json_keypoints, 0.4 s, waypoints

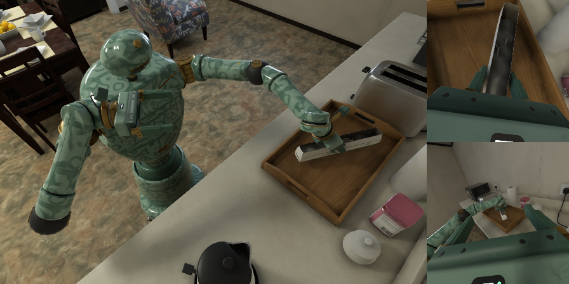R 436 -48 369, 58 81 -7, 81 -59 -1, 110. L 738 411 76, 32 55 -77, 87 -49 2, 47. Camera 852 -238 796, -48 38 -79, 68 73 -6
{"right": {"points": [365.9, -144.8, 377.6, 383.4, -9.6, 369.9, 488.6, -85.9, 368.0]}, "left": {"points": [699.0, 344.2, 167.8, 767.2, 394.2, 76.3, 708.5, 427.0, 75.1]}}

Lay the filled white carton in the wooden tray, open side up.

{"right": {"points": [365.5, -144.9, 377.7, 383.0, -9.8, 370.0, 488.3, -86.1, 368.2]}, "left": {"points": [698.2, 343.7, 139.2, 765.4, 394.6, 47.8, 709.3, 426.5, 47.2]}}
